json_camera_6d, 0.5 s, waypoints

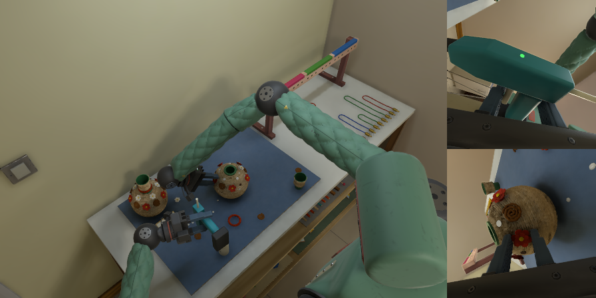R -43 129 1457, 81 9 58, -46 72 53, 30. L -46 236 1156, 96 -23 15, -9 -76 -64, 49. Base. Camera 2083, -4 -66 -75
{"right": {"position": [-0.043, 0.129, 1.457], "rotation": [0.365, 0.690, -0.625, -0.456, 0.718, 0.526], "gripper": 0.030}, "left": {"position": [-0.046, 0.236, 1.156], "rotation": [-0.262, -0.605, 0.752, -0.086, -0.762, -0.642], "gripper": 0.049}, "base": [0.000, 0.000, 0.000]}

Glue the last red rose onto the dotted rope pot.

{"right": {"position": [-0.041, 0.129, 1.458], "rotation": [0.364, 0.689, -0.626, -0.461, 0.718, 0.522], "gripper": 0.045}, "left": {"position": [-0.046, 0.236, 1.156], "rotation": [-0.262, -0.603, 0.753, -0.086, -0.763, -0.641], "gripper": 0.048}, "base": [0.000, 0.000, 0.000]}
